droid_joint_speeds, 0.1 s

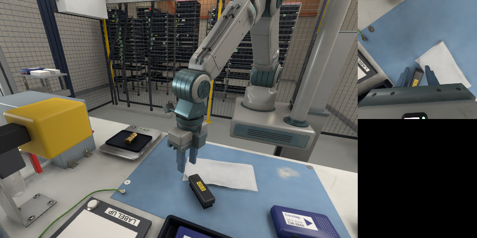R joints -74 43 -8 91 7 46 86, 269 528 66, 0 0 -100, -39 -92 0, 40. Torso joints 545. Camera 167 887 379, 31 -85 -42, -94 -35 2

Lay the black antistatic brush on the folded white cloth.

[-0.30, 0.05, -0.16, -0.11, 0.15, 0.08, 0.76, 0.50, 0.000]
